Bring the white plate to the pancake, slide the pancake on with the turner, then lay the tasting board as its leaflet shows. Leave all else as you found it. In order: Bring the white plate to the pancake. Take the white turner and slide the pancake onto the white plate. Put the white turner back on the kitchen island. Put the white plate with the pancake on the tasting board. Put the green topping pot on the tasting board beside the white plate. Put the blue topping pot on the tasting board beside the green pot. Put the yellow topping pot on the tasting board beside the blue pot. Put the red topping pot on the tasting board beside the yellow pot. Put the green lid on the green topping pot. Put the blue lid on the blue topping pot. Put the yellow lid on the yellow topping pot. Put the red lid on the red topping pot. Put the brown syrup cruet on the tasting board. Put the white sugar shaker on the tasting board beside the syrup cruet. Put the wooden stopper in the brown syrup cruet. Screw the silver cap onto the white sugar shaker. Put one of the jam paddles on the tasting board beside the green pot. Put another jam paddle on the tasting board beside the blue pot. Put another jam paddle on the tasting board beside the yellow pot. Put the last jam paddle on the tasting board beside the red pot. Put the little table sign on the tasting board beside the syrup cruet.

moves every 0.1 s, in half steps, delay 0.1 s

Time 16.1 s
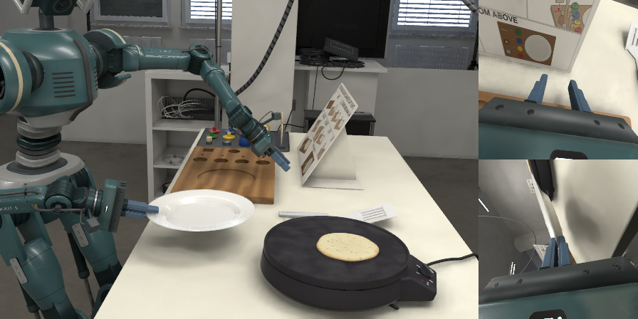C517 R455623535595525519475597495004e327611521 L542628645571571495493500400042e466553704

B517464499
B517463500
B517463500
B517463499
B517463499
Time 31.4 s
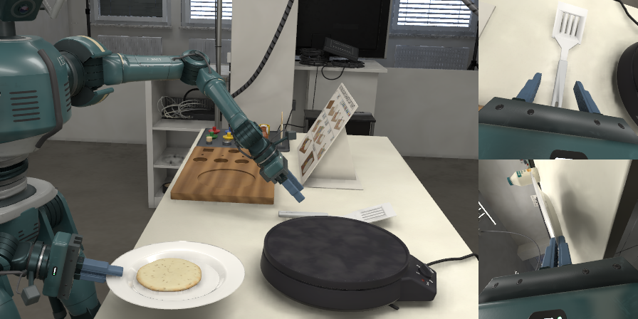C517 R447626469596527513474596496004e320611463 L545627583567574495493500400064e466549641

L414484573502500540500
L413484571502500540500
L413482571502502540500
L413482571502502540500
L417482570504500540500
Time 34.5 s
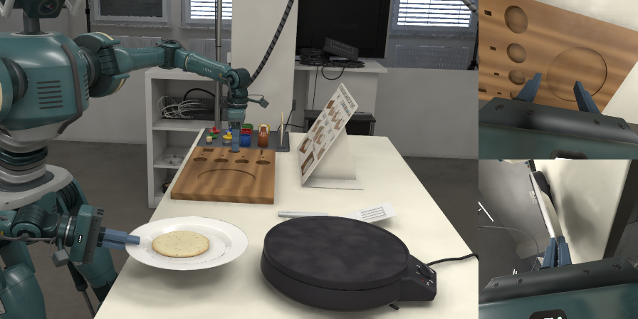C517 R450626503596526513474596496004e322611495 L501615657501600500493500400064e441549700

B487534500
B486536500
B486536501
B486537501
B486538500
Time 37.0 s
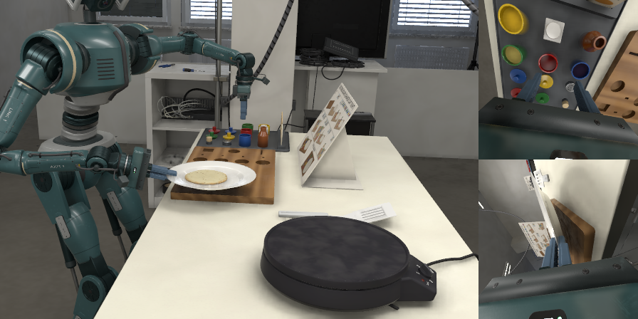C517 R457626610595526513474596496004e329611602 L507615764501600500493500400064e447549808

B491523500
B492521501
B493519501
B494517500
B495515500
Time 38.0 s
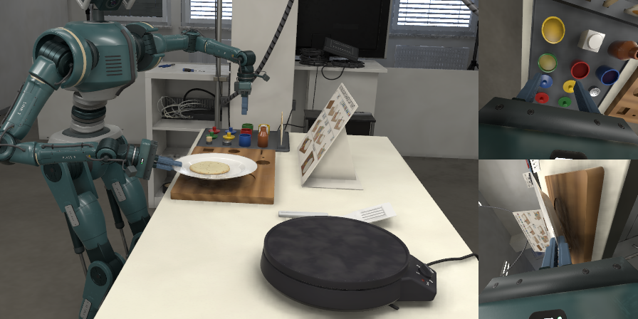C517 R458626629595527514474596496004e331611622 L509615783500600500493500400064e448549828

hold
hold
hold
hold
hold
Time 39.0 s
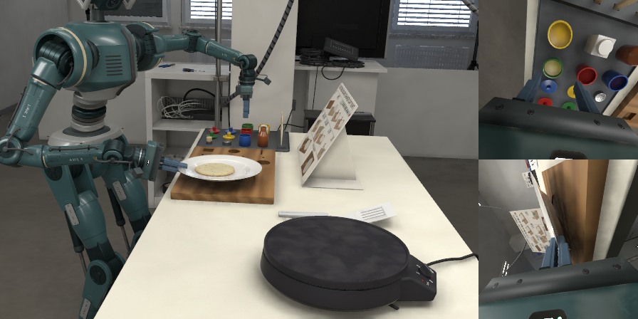C517 R463629633595527514474596496004e335614626 L511620787500600500493500400064e449549829

R521512515501502493500 L508520514502500499500
R513514510
R507512506 L501502502
hold
R501498502
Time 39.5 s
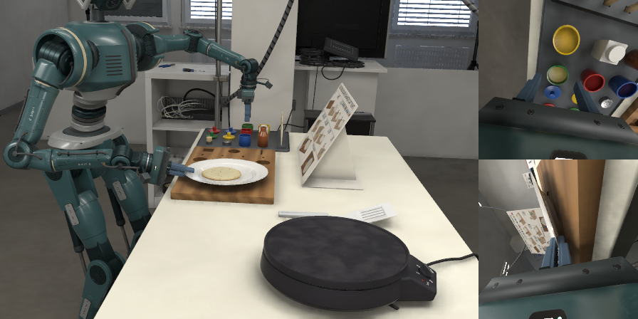C517 R467633636596526513474597497004e339618630 L512624790500600500493500400064e450549828

hold
hold
R498496501
hold
L500500500
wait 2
R501496502500500496500
R501498502
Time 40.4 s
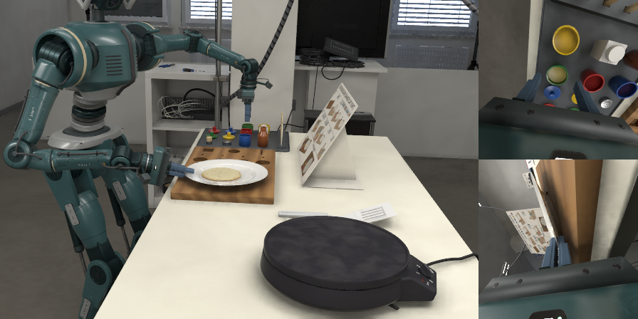C517 R467633636596526513474597497004e339618630 L512624790501600500493500400064e450549828

R500500500
R500502500
R501504502
R499504503
R498506501
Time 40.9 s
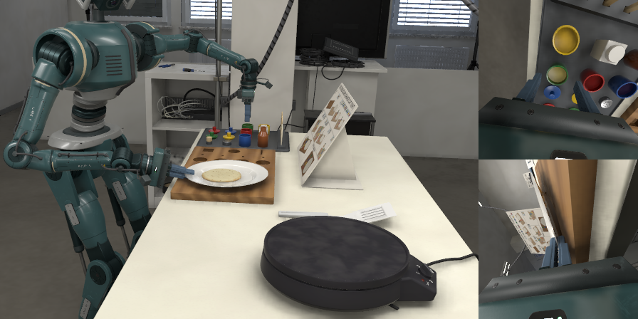C517 R467634636596525513475597497004e340618630 L512624790501600500493500400064e450549828

R500498500500500496500
R500498500501500497500
hold
hold
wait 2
R500496500499500503510
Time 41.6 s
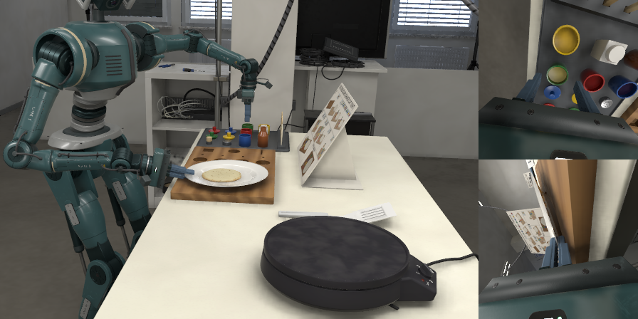C517 R467634636596525513475597497004e340618629 L512624790501600500493500400064e450549828

R500494500498500501509
hold
R496502502
R485500500
R471498497
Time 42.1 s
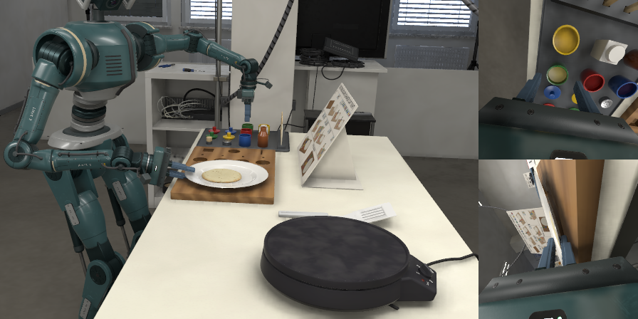C517 R467633636596525513475597496013e340618630 L512624790501600500493500400064e450549828

R464498496
R464496496
R463494494
R461492495
R456488494
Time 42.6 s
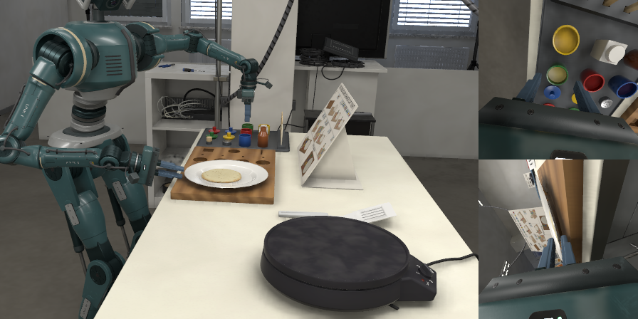C517 R458633635596525513475597496013e330613627 L512624790501600500493500400064e450549828

R451482492500500500537
R445476493
R445476493
R456480494
R472486495
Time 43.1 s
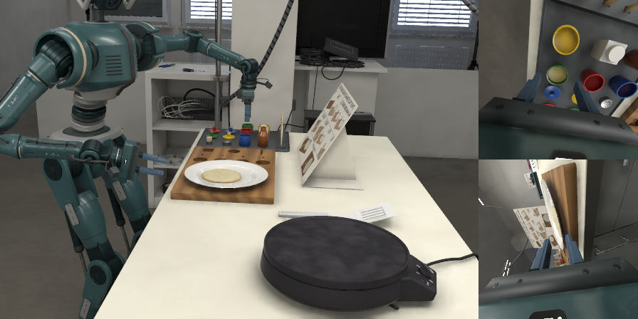C517 R444627633596525513475597496034e317602623 L512624790501600500493500400064e450549828

R486494497
hold
hold
hold
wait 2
R501502497
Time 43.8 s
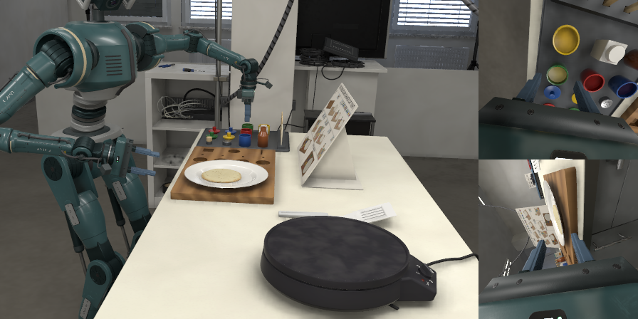C517 R440625633596525513475597496050e314597622 L512624790501600500493500400064e450549828

hold
R500502500
hold
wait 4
L500514500
L501528502
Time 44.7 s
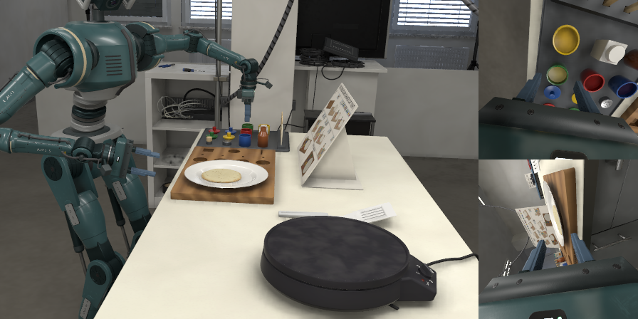C517 R440626632596525513475597496050e314597621 L512624790501600500493500400064e450549828

L499538503
L500540500
L500534500
L500524500
L500512500
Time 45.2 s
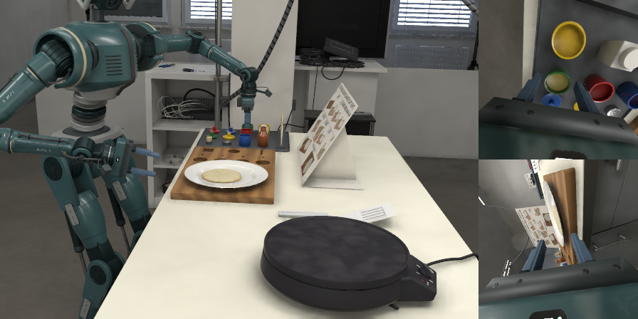C517 R440626632596525513475597496050e314597621 L512633790500600500493500400064e452550827

hold
hold
L498500501500500500460
L500500500500500500460
L500500500500500500460
L500500500500500500460
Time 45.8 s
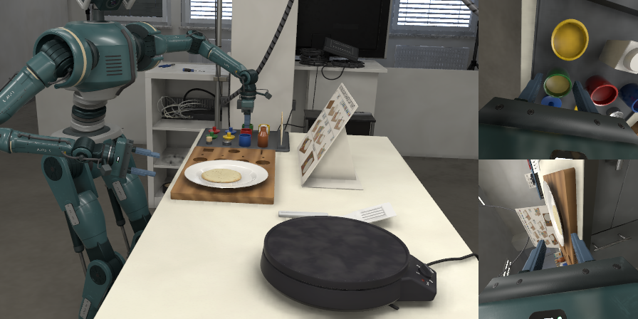C517 R440626632596525513475597496050e314597621 L512635790501600500493500400055e453550826

L500500500500500500460
L500500500500500500490
L500496500500500500490
L500480500500500500490
L500460500
L500434496
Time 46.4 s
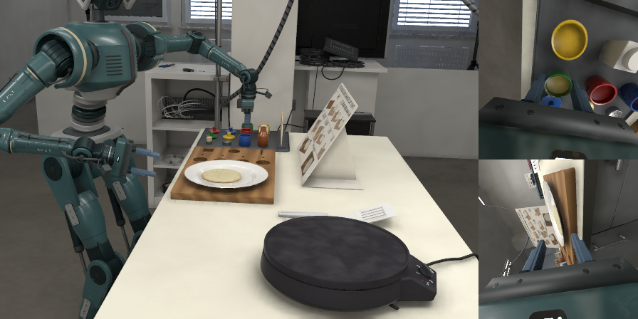C517 R440626632596525513475597496050e314597621 L512633790501600500493500400048e452550827

L503416486
L504420459
L508436432
L512460410
L512484399e561476450
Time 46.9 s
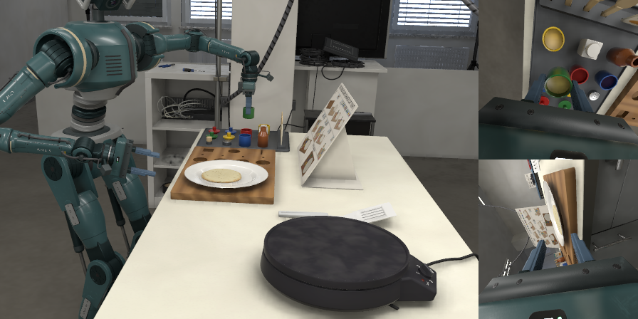C517 R440626632596525513475597496050e314597621 L513614781501600500493500400048e453548826

L512498395
L514498394
L511500393
L511498393
L512500395
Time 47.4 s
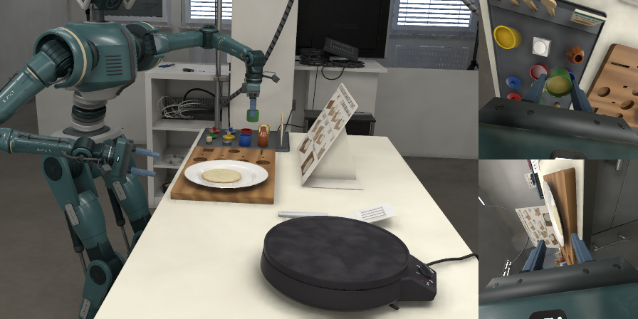C517 R440626632596525513475597496050e314597621 L516612752500600501493501400048e470543810

L512500395e548488417
L511500393
L511498393
L512498395
L513498397
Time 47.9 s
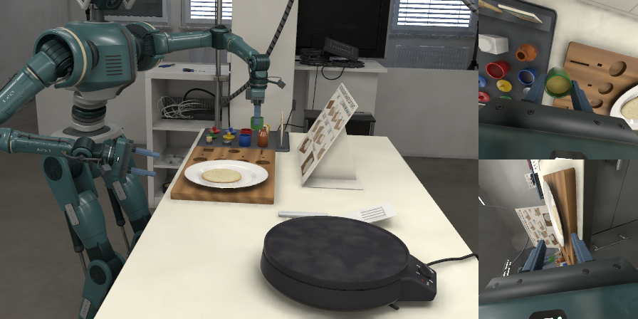C517 R440626632596525513475597496050e314597621 L519612722500600501493501400048e483541787

L512500395
L513500392
L513510397
L512524404
L508548427
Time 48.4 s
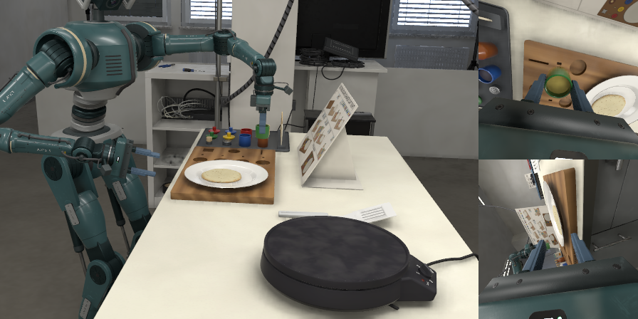C517 R440626632596525513475597496050e314597621 L522613693500600500493500400048e487544758

L507564454
L506558478
L502540495
L501520502
hold
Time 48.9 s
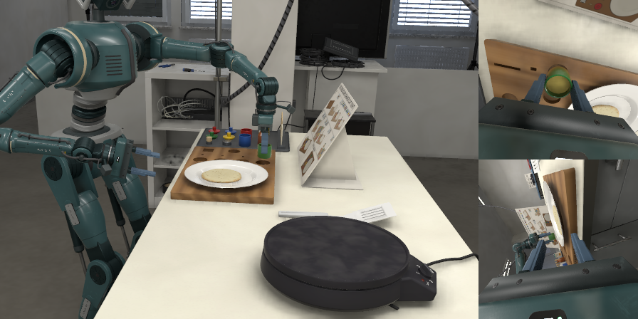C517 R440626632596525513475597496050e314597621 L523626681500600500493500400048e485553743

hold
hold
hold
L500500500
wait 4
L500502500
L497506499
L496508500
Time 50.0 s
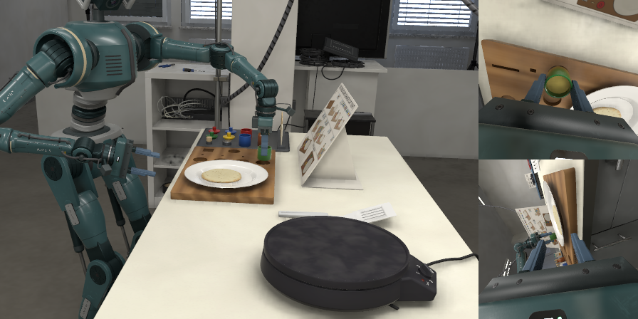C517 R440626632596525513475597496050e314597621 L524627681500600500493500400048e485554743

L496510500498500501500
L497510499
L497510499
L497510499
L500510500
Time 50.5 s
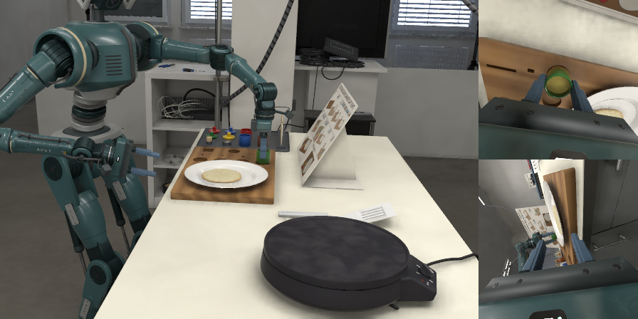C517 R440626632596525513475597496050e314597621 L523630681500600499493499400048e485555744

L500510500
L500510500
L500510500
L500510500
L500508500
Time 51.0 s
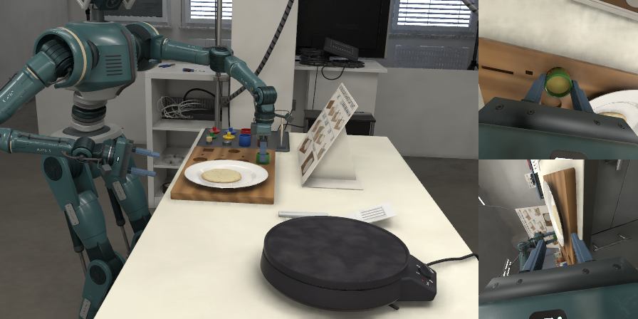C517 R440626632596525513475597496050e314597621 L523633681500600499493499400048e485557743

hold
hold
L500502500500500500512
hold
hold
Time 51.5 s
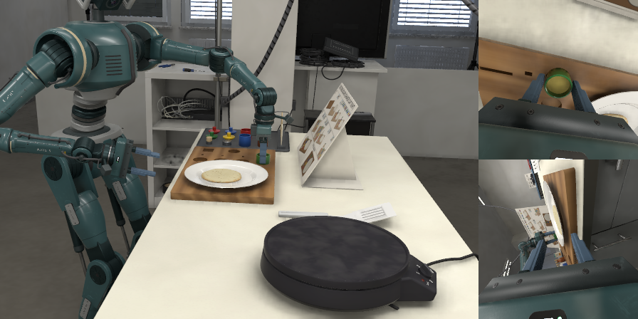C517 R440626632596525513475597496050e314597621 L523634681500600499493499400057e484557743

hold
L499496498
L500482500
L498462501e505470507
L499442507
L498430520
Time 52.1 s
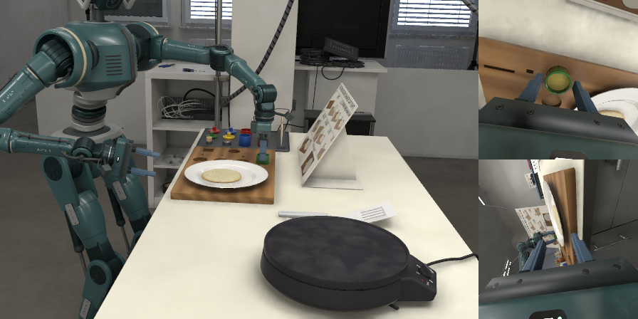C517 R440626632596525513475597496050e314597621 L522630681500600499493499400060e485554743

L489454552
L482484586
L479498600
L477500601501500502504
L477500601
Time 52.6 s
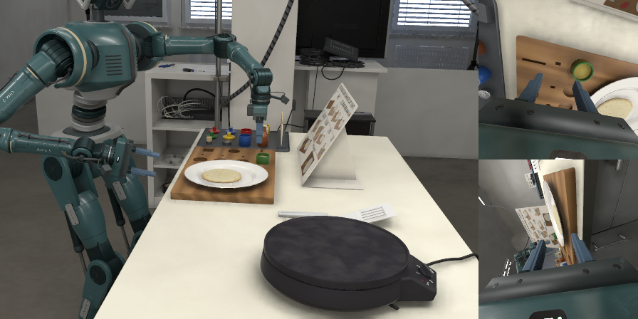C517 R440626632596525513475597496050e314597621 L519620698500600499493499400060e487546764

L477502601
L479502600
L479502600
L479500600e462492590
L478500598
